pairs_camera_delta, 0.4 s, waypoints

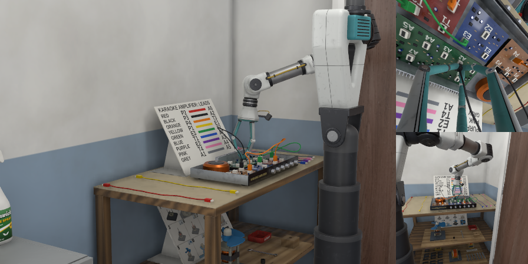R 184 99 2363, -12 99 6, -50 0 -87, 2, tips 0 -15 197, 3 2 198, -4 2 199. Base. Camera 1345, 0 -99 -15

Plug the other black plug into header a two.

position x=+0 y=+12 z=+1 rotation rx=+0.0 ry=-0.3 rz=+0.1 grip=+40 thumb thumb_x=+0 thumb_y=+25 thumb_z=-10 index index_x=-34 index_y=-20 index_z=-20 middle middle_x=+35 middle_y=-20 middle_z=-21 | base forward=+0 left=+0 turn_left=+0.0
